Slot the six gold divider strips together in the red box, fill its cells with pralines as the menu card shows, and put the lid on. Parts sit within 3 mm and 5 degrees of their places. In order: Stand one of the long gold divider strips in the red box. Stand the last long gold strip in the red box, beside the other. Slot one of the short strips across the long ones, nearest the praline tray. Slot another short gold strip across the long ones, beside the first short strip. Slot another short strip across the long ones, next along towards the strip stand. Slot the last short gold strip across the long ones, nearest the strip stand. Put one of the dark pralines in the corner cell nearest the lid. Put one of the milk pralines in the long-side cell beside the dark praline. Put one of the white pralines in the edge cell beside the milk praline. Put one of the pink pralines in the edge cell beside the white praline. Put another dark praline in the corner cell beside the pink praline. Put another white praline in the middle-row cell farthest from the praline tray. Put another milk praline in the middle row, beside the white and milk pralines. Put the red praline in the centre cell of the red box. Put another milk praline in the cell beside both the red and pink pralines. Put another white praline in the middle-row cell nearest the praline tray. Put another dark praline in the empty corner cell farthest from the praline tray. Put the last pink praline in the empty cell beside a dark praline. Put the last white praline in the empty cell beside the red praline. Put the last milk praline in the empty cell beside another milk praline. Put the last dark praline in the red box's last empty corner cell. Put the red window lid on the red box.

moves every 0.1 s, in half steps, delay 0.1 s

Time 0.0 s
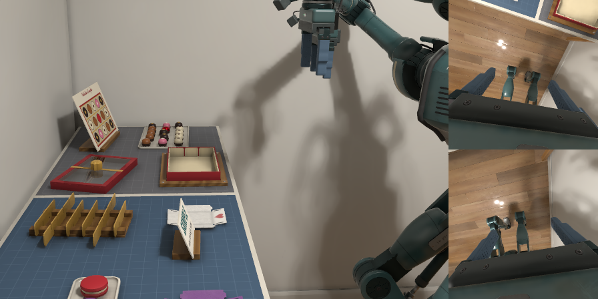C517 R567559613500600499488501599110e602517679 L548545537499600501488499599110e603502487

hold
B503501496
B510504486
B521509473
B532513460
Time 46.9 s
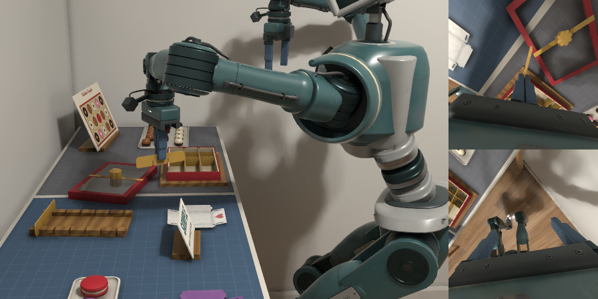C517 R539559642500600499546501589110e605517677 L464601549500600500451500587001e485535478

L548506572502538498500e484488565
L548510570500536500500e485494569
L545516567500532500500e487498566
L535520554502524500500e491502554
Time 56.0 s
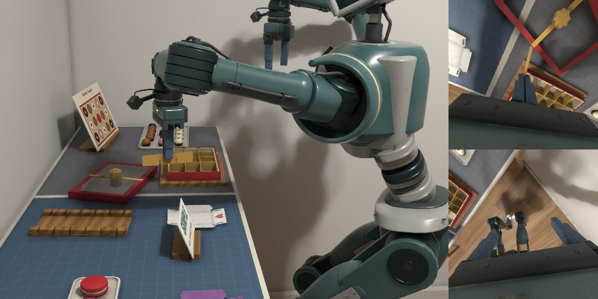C517 R539559642500600499546501589110e605517677 L469601552499600500468499595001e485535477

L558516557500530500500
L547520546502526498500
L531522532502518498500
L516514516500508500500
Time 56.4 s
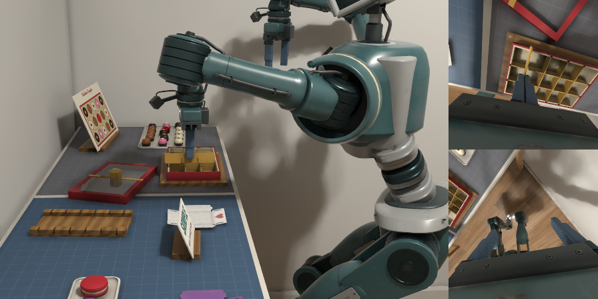C517 R539559642500600499546501589110e605517677 L480605563500600501489499599001e481534488

L505504505
hold
hold
hold
hold
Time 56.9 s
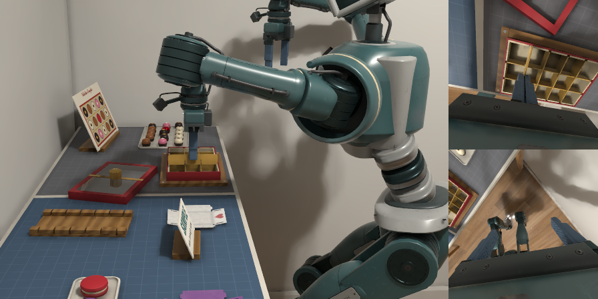C517 R539559642500600499546501589110e605517677 L482606565500600501491499600001e481534491

L500508500
L500514500
L500516500
L500516500
L500518500
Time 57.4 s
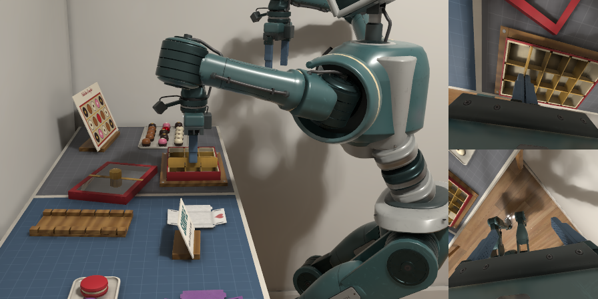C517 R539559642500600499546501589110e605517677 L482608565500600501491499600001e480535491

L500520500
L500520500
L498518500
L498516500
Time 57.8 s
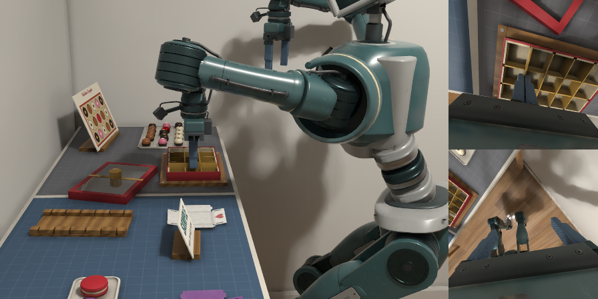C517 R539559642500600499546501589110e605517677 L482612565500600500491499600001e480537492

L498514500e499500506
L500510500
hold
hold
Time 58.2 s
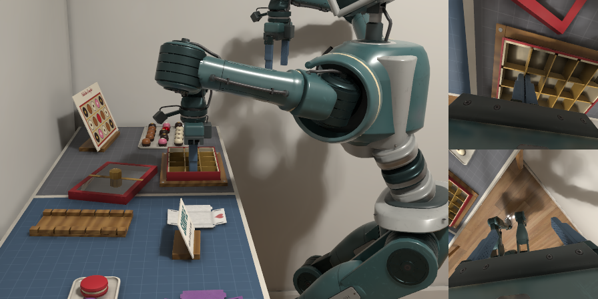C517 R540559642500600499546501589110e605516677 L482614565500600501491499600001e480537492

hold
L500506500500500500515
hold
hold
hold
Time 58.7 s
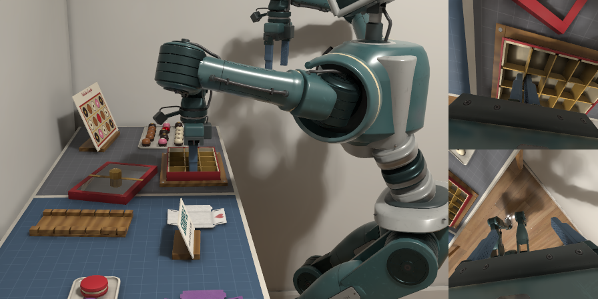C517 R539559642500600499546501589110e605517677 L482615565500600500491500600010e479538492

hold
hold
L500484500
L500458500
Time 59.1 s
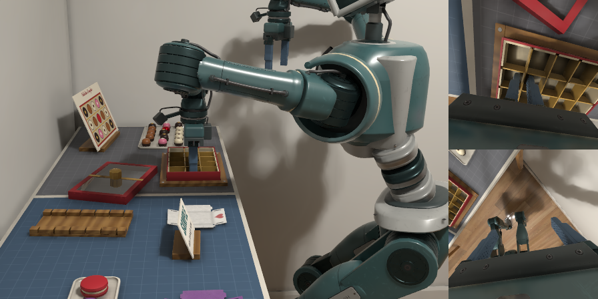C517 R539559642500600499546501589110e605516677 L482614565500600500491500600016e479538492

L500432500
L500414500
L500408500e515460492
L500406500e516460496
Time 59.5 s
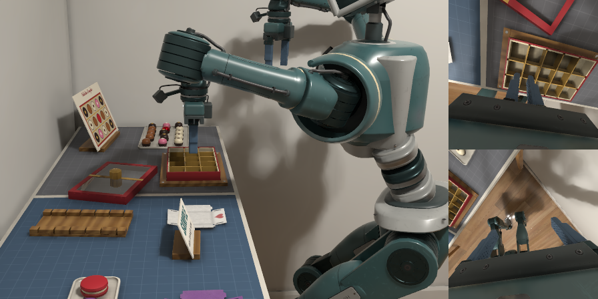C517 R539559642500600499546501589110e605516677 L482599565500600501491499600016e481532490

L500408500e516462498
L502410500
L502418500
L500430500
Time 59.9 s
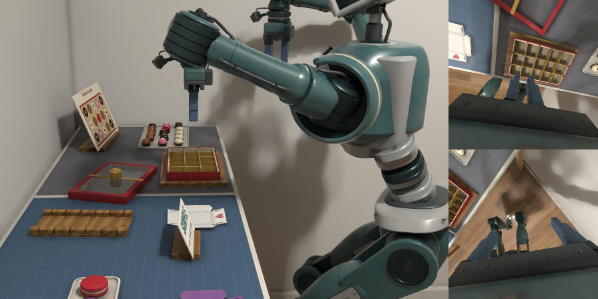C517 R539559642500600499546501589110e605517677 L482578565500600501491499600016e485524489

L500452500
L500480500
hold
hold
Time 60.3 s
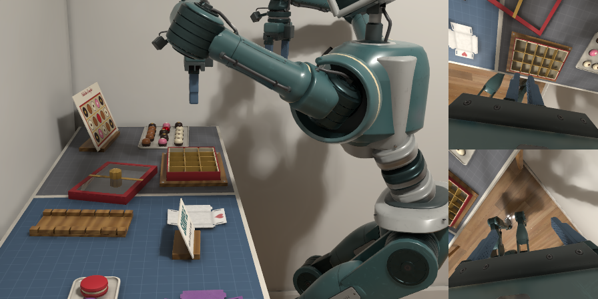C517 R539559642500600499546501589110e605517677 L482570565500600501491499600016e486521489

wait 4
B500500503
B500501511
B500502523
B501503536
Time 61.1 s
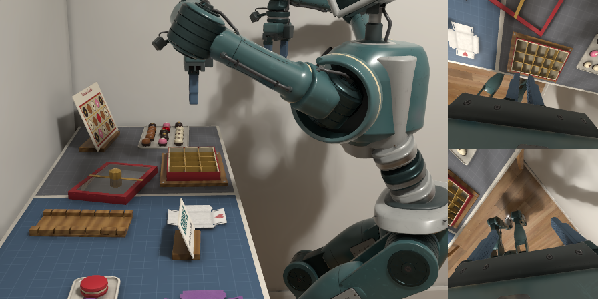C517 R538559641500600499545501589110e603517677 L482570563500600500490500599016e487521488

B501504546
B501505556
B501506563
B501507569
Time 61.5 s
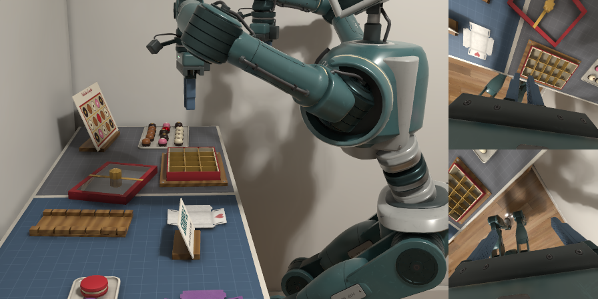C517 R526559632500600499533501595110e585517676 L480570547500600500476500597016e496521473

B502507573
B502507576
B501507576
L500500500 B501507574
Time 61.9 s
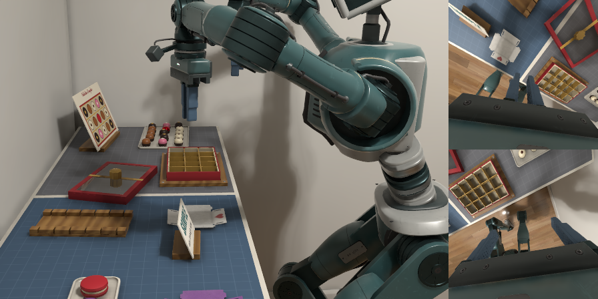C517 R508559613500600499511501599110e556517669 L482570520499600500455499590016e514521451

L500500500 B501506570
B501506564
B501505555
L500500500500500498500 B501504546
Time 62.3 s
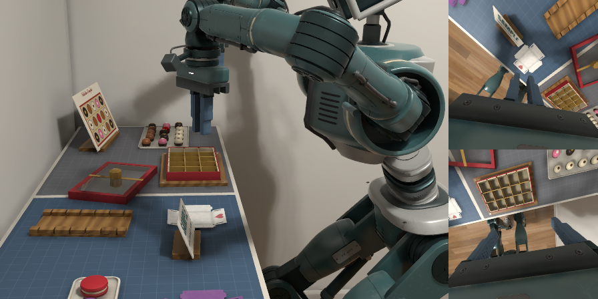C517 R495559591500600499489501599110e531517656 L490570495499600500437499578016e536521435

B501503536
B501502525
B501501513
hold
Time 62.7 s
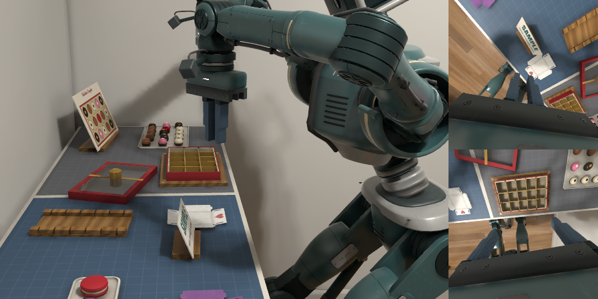C517 R491559578500600499478501598110e518517647 L496570482500600500429500570016e548521428

hold
hold
hold
R499502504500500500460
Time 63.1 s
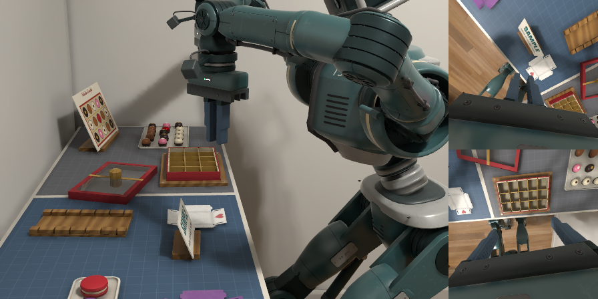C517 R490559578500600499477501597110e517517647 L496570482500600500428500570016e549521428

R489516522500504500460
R479530541500508500460
R470544561500512500460
R463550571502514500460
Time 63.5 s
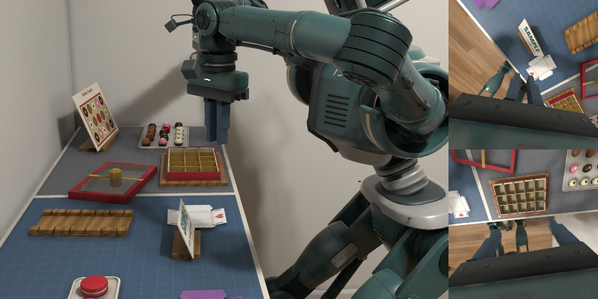C517 R488562582500600499480501598092e518520650 L496570481500600500428500570016e549521428

R462554578502516500460e523546539
R460556578500516500460e525544535
R462554576500516500467e522544531
R462554576502518500500e520544528
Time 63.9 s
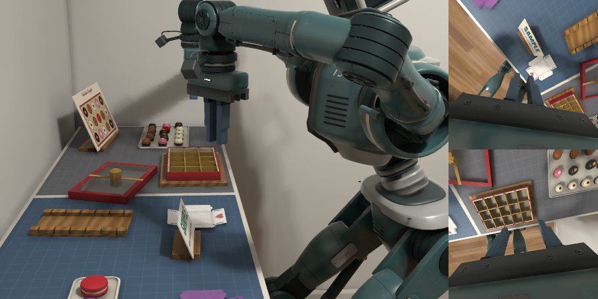C517 R479574598500600499492501600056e523531659 L496570481500600500428500570016e549521428

R462554578502518502500e519538522
R462554578502518502500e519532518
R462552576502518500500
R462554576500518500500
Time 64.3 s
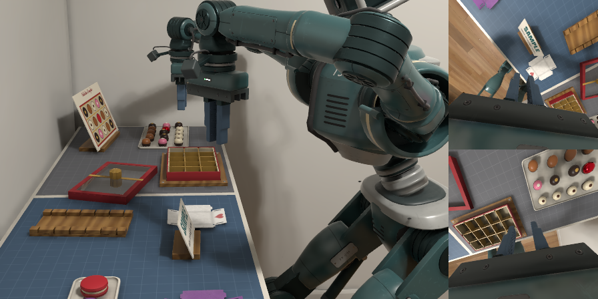C517 R470586615500600500505500600032e527539664 L496570481500600500428500570016e549521428

R462554576500518502500
R464552575502516502500
R467548567502514500500
R469540557500510500500
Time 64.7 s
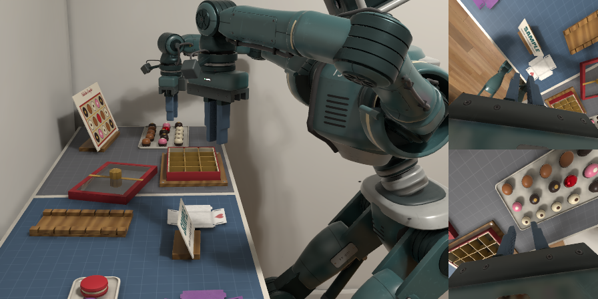C517 R461598632500600500519500598032e528545666 L496570482500600500428500570016e549521428

R476532546500508500500
R484524534502506502500e496516501
R492512517
hold
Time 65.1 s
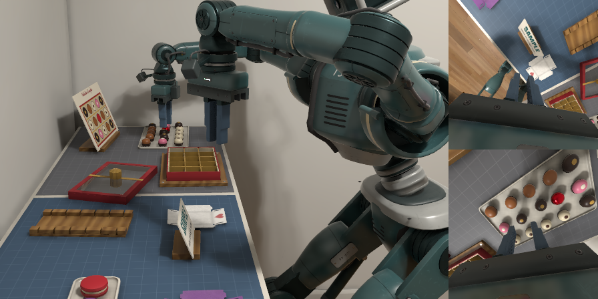C517 R456605642500600500525500597032e527547665 L496570481500600500428500570016e549521428

R498498500500500500500
hold
hold
R499518492
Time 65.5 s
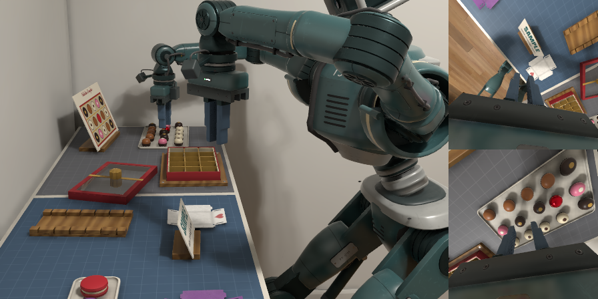C517 R455605643500600500525500597032e527547665 L496570481500600500428500570016e549521428

R496536486
R497540490
R497532496
R500518500
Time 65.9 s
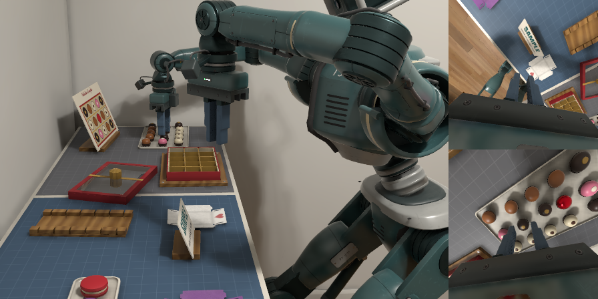C517 R455611641500600500525500597032e525548665 L496570481500600500428500570016e549521428

hold
hold
R500500500498500500497
hold
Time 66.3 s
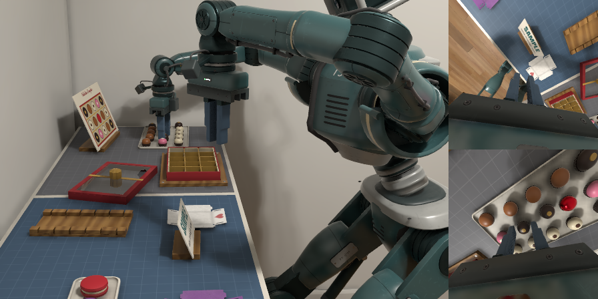C517 R455614641500600500525500597032e525548665 L496570481500600500428500570016e549521428

R500500500500500500497
hold
R500500500500500500497
hold
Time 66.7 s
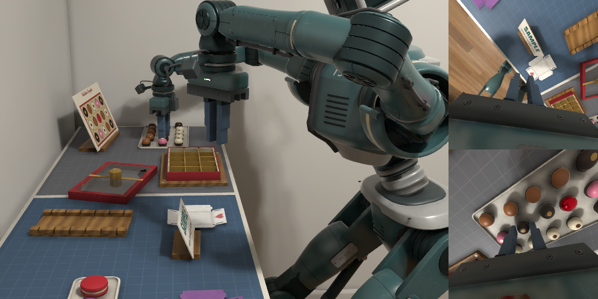C517 R455614641500600500526500597026e525549665 L496570481500600500428500570016e549521428

hold
hold
R502478488500498500500
R506456469500496500500
R510454440500494500500
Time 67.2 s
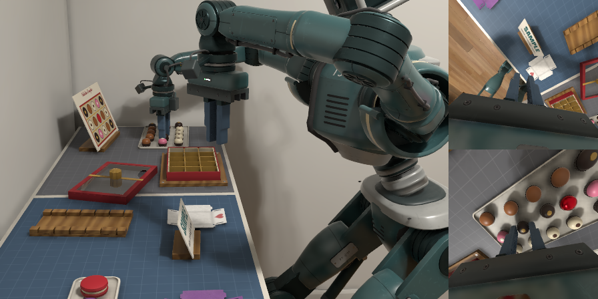C517 R455612640500600500525500597025e525548665 L496570482500600500428500570016e549521428

R513462416500492500500
R517474401500488500500e476478483
R517484397500488500500e471472478
R517492397500488500500
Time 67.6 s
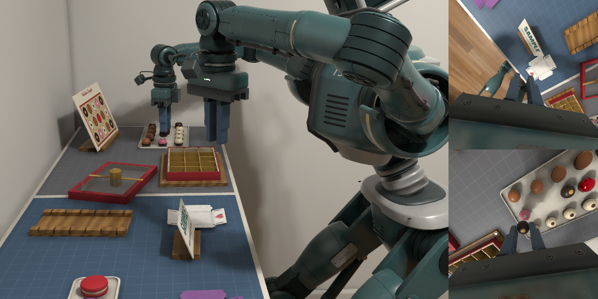C517 R458604623500600500519500598025e522545663 L496570481500600500428500570016e549521428

R519496397500486500500
R518500395498486500500
R518500395498486500500
R518500395500486500500
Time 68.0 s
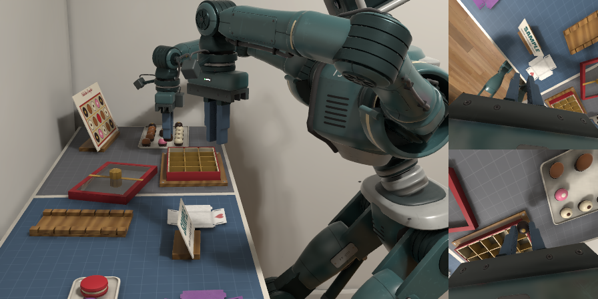C517 R463602601500600500509500600025e514540655 L496570482500600500428500570016e549521428

R519500397500486500500e452476444
R519500397498488500500e453476438
R519500397498488500500e455480433
R516500407498490500500
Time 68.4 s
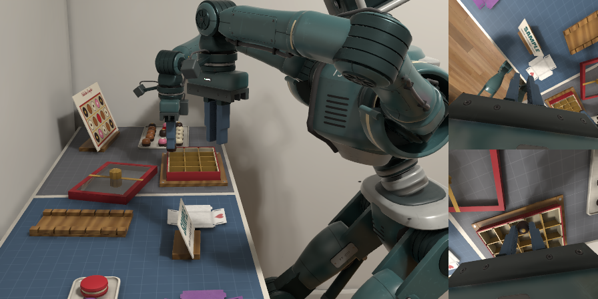C517 R467603578500600500499500600025e503535643 L496570481500600500428500570016e549521428

R513500420498492500500
R512502436500494500500
R508504455500496500500
R505502475
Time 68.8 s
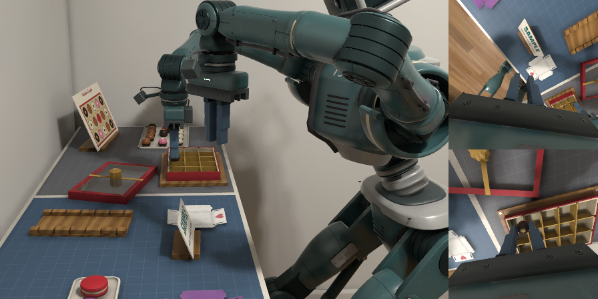C517 R471603560500600501492499600025e496533629 L496570481500600500428500570016e549521428

R501502494498498500500
hold
hold
hold
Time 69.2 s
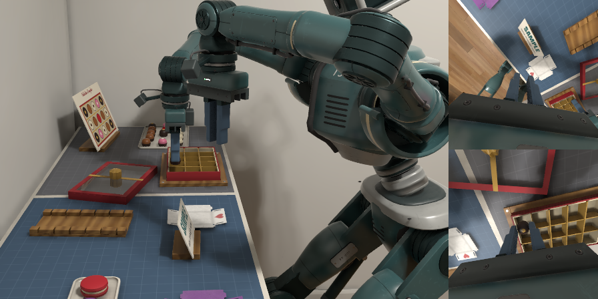C517 R472603557500600500491500600025e494534627 L496570482500600500428500570016e549521428

hold
R504514501
R508526501
R506530501
R502526502
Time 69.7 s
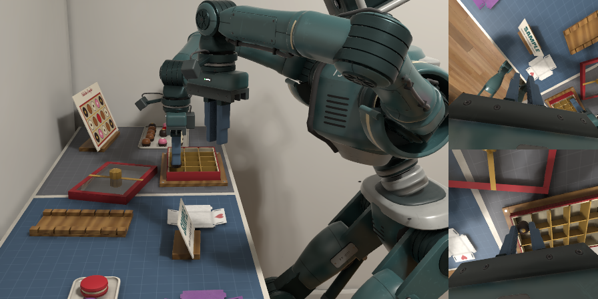C517 R473606557500600500491500600025e494535627 L496570481500600500428500570016e549521428

hold
R500504500
hold
hold
R500500500500500500507
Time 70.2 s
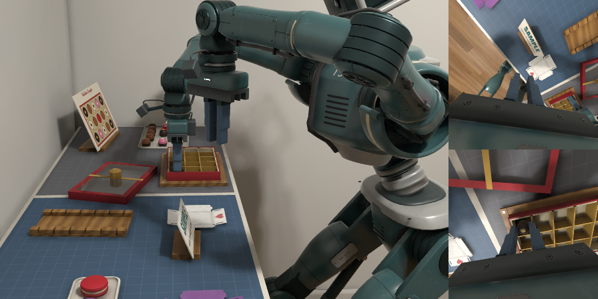C517 R473610557500600500491500600025e494536627 L496570481500600500428500570016e549521428

hold
hold
hold
R499498504
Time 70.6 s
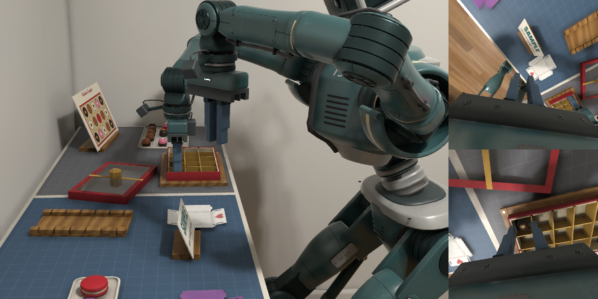C517 R473610557500600500491500600032e494536627 L496570481500600500428500570016e549521428

R492488519500502500500e510486513
R485476540500506500500e518486528
R473480566500510500500
R463492588500512500500
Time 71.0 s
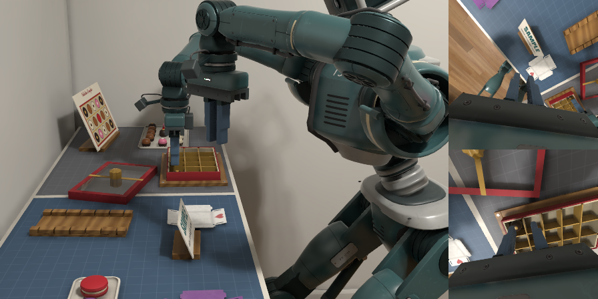C517 R470606563500600500494500600032e496535631 L496570481500600500428500570016e549521428

R460498596502512500500
R461498600502514500500
R461500600500516500500
R461502598500516500500e531506538
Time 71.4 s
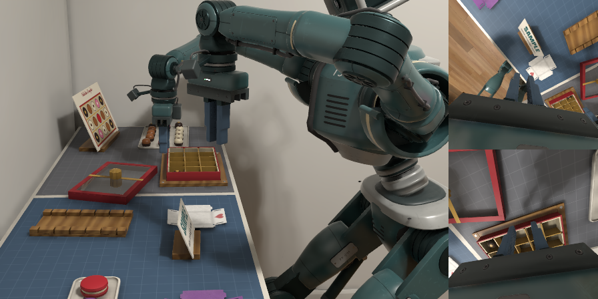C517 R461606584500600500504500600032e503538644 L496570481500600500428500570016e549521428

R461502598502514500500e529508533
R460498596502514500500e524512527
R462500596500516500500e521512523
R462502594500514500500e519506518
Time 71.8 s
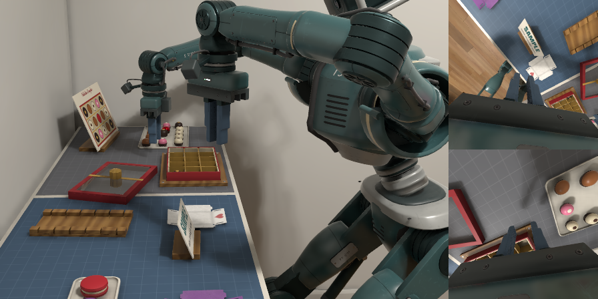C517 R452606606500600500516500599032e509540652 L496570481500600500428500570016e549521428

R465504585502512500500e511506511
R470506575502510500500
R477510557500506500500
R483512543500504500500
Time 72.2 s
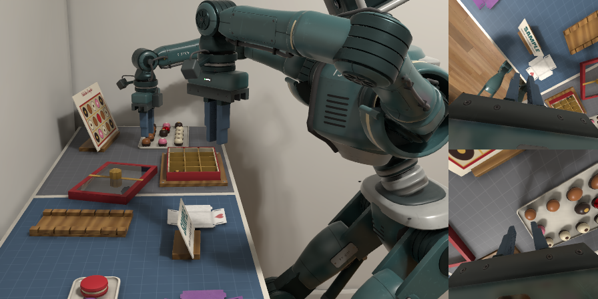C517 R444607624500600500524500597032e512542654 L496570481500600500428500570016e549521428

R491508521
hold
hold
hold
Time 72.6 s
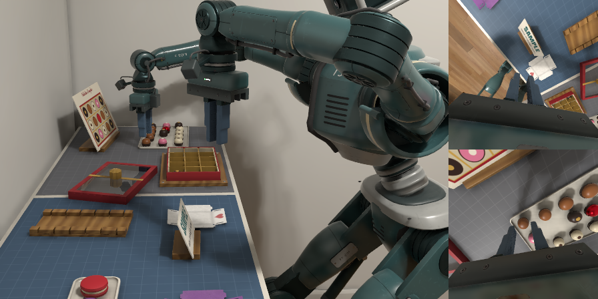C517 R442608628500600500525500597032e512543654 L496570481500600500428500570016e549521428

R500512500
R502524500
R502526500
R500520500
